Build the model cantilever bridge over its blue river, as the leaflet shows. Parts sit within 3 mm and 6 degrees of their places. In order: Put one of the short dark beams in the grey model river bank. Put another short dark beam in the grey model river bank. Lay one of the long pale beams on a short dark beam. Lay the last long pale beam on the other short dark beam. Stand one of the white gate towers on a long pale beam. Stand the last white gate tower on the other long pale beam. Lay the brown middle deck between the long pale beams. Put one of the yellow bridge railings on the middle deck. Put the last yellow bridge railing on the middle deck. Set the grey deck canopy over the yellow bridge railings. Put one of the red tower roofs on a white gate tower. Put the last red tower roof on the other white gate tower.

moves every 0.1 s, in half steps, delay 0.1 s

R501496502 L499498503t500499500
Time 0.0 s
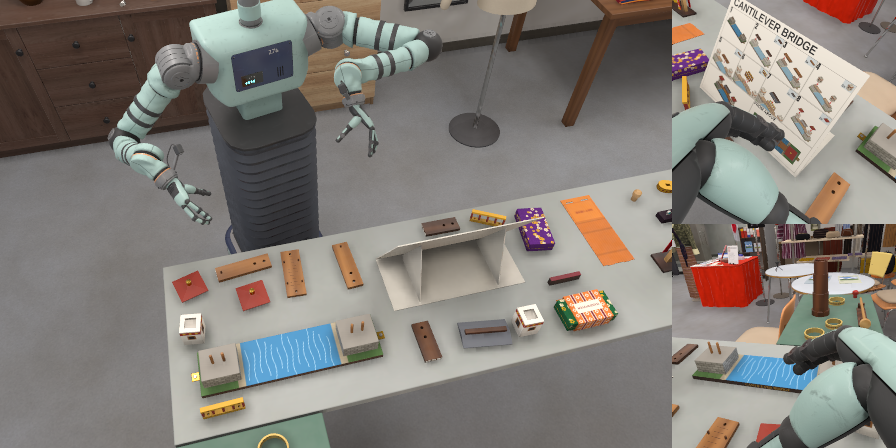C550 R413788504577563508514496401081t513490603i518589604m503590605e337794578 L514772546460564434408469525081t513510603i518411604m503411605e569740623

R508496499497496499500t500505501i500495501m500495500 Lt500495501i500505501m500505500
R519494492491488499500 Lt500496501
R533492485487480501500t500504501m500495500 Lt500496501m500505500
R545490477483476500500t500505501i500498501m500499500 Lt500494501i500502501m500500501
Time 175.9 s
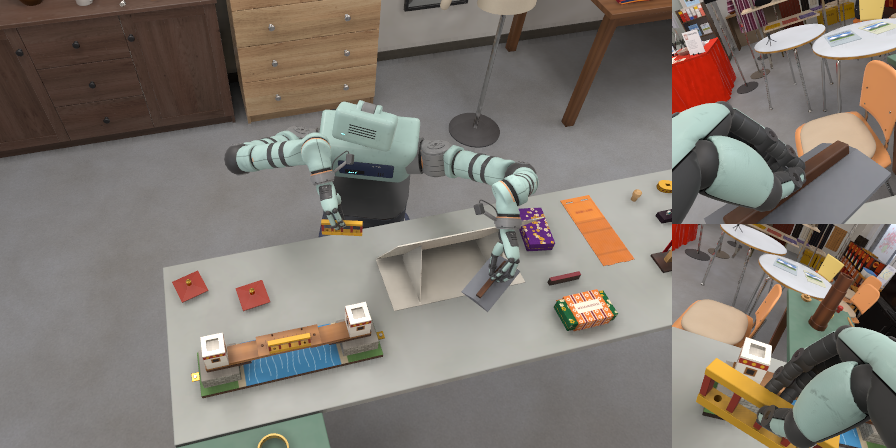C550 R502787488537592488492490401008t513529603i519549605m504549605e428784546 L596787448460587470453509588000t516460601i519451607m503444608e632792538

B524431530
B524432530
B524432529
B523433528
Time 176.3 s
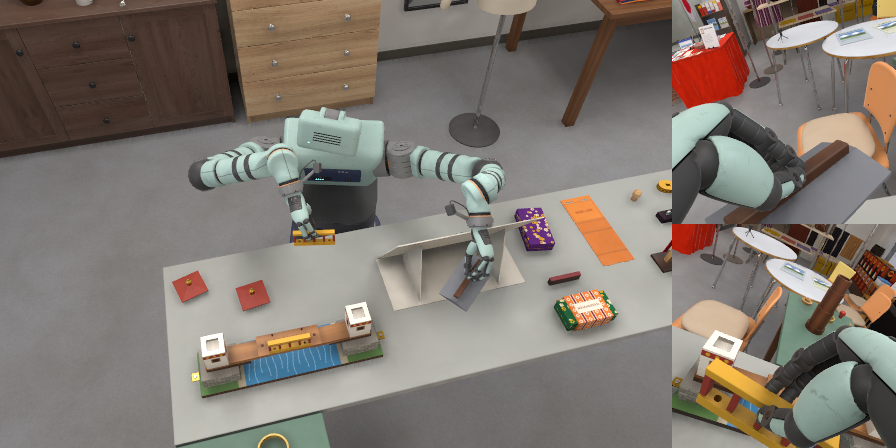C550 R484787480538592491501490400008t513529603i519549605m504549605e405784530 L581787448463587466445509583000t516460601i519451607m503444608e608792541

B523434528
B522436528
B522438527
B521440525
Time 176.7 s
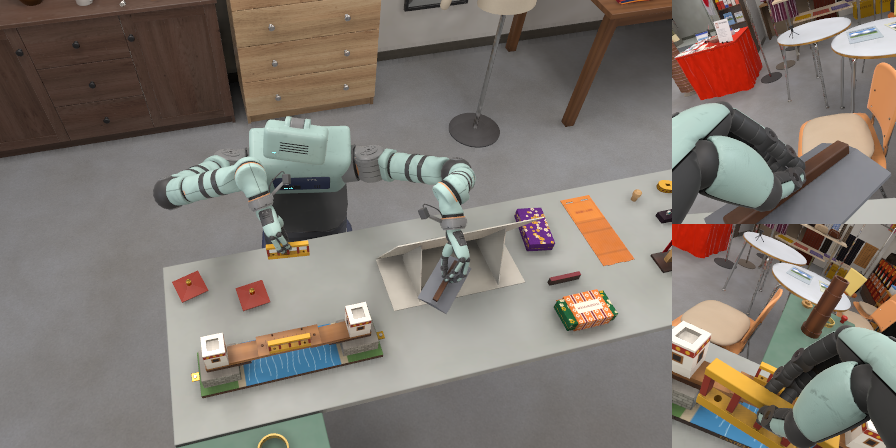C550 R467787469538592495510490401008t513529603i519549605m504549605e384784513 L566787447466587463438509578000t516460601i519451607m503444608e586792541

B520443525
B518446524
B517449522
B516452520
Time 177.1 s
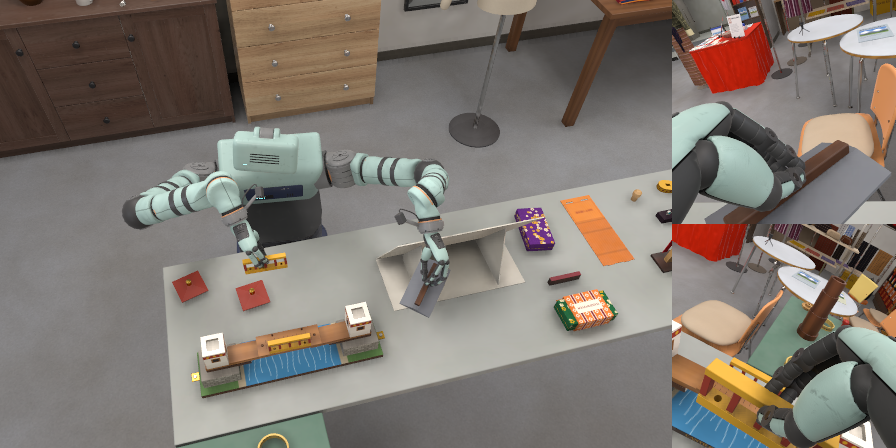C550 R453787459539592498517490402008t513529603i519549605m504549605e367784496 L554787444469587461432509573000t516460601i519451607m503444608e567792540

B515455519
B514458518
B513462516
B511467514
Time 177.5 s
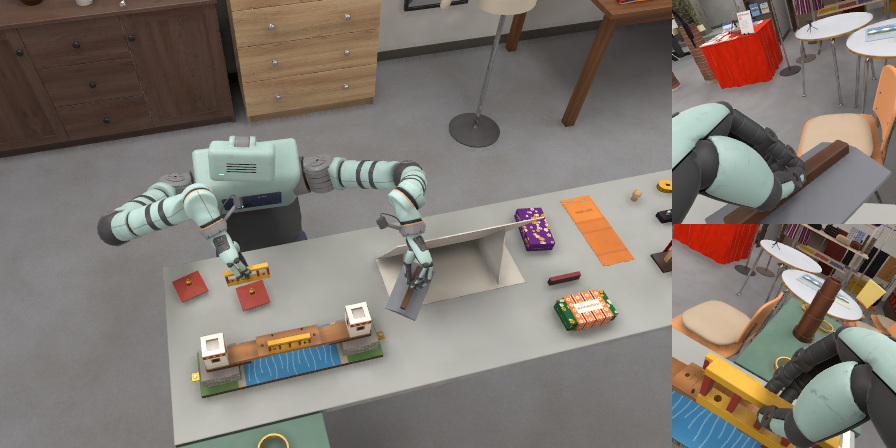C550 R443787450539592500523490403008t513529603i519549605m504549605e355784482 L545787442472587459428509569000t516460601i519451607m503444608e551792538

B510471513
B509475511
B507479509
B505483507
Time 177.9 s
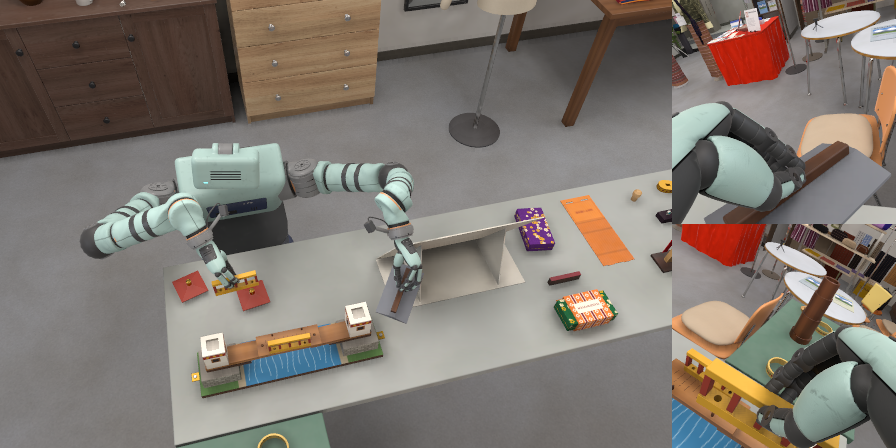C550 R437787444539592502527490404008t513529603i519549605m504549605e347784473 L539787440473587458425509566000t516460601i519451607m503444608e541792536

B504488505
B502493503
hold
hold
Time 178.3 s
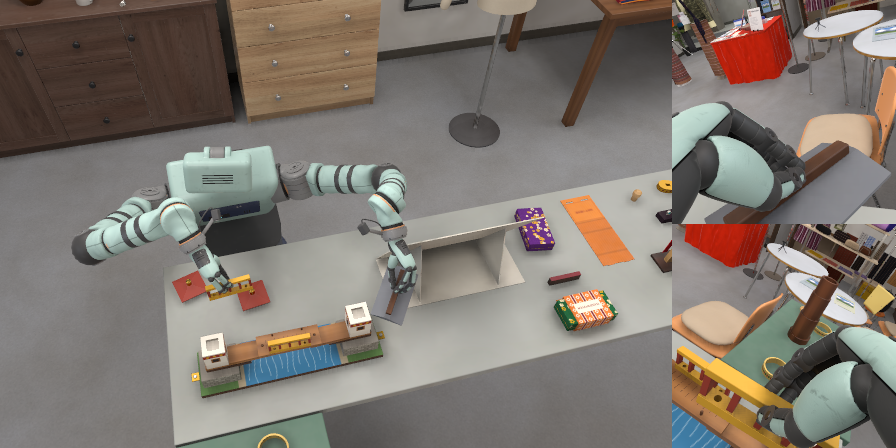C550 R434787442539592502529490405008t513529603i519549605m504549605e344784469 L536787439474587458424509565000t516460601i519451607m503444608e537792536

hold
hold
hold
hold
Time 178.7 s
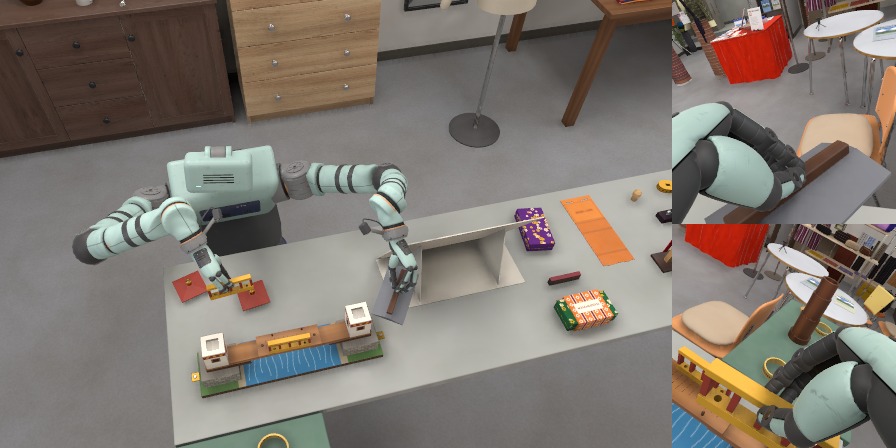C550 R434787442538592502529490405008t513529603i519549605m504549605e344784469 L536787439474587458424509565000t516460601i519451607m503444608e537792536

hold
hold
R520504496
R547514489501502502500
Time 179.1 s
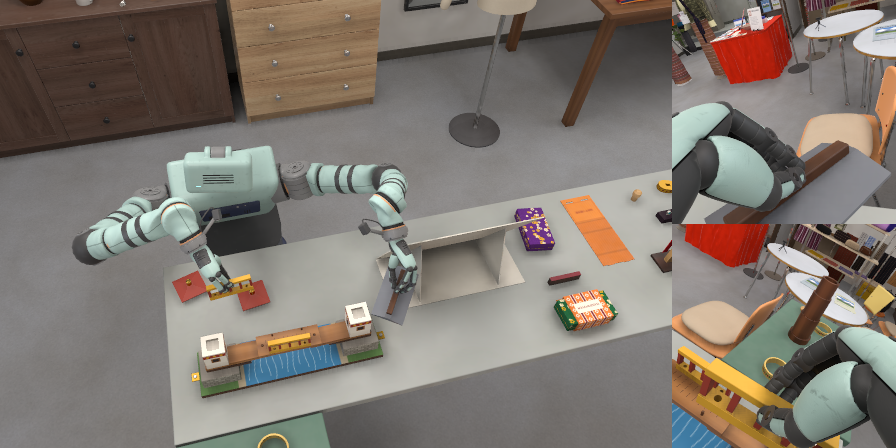C550 R434787442538592502529490405008t513529603i519549605m504549605e344784469 L536787439474587458424509565000t516460601i519451607m503444608e537792536

R569526485502504504500
R581534482502504504500
R581544482503504503500
R578550484503504503500
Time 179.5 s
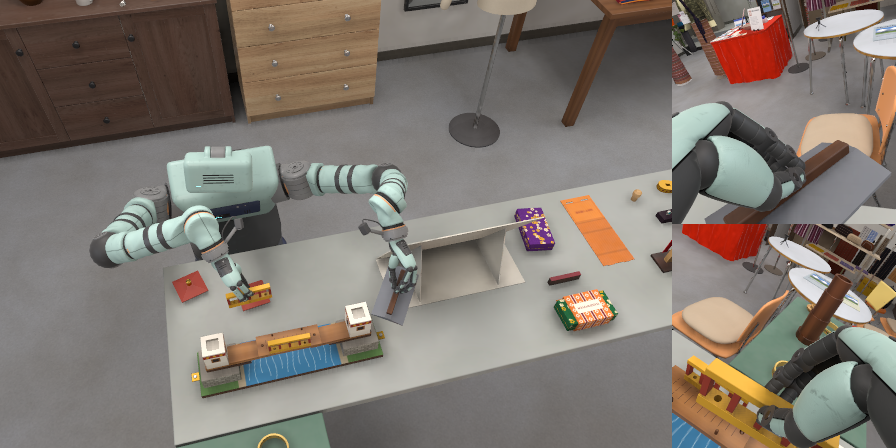C550 R448793438536593503527493404008t513529603i519549605m504549605e358785466 L536787439474587458424509564000t516460601i519451607m503444608e537792536

R569560485501504502500
R559568487501504502500
R540570492
R522566495
